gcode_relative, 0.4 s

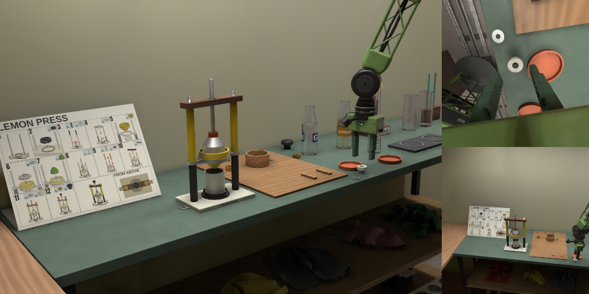R 607 -27 54, 0 0 -100, 86 -52 0, 50. Base. Camera 583 1676 536, 27 -93 -25, -96 -27 -3

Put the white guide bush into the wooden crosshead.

G91 G1 X1.6 Y1.6 Z-20.2
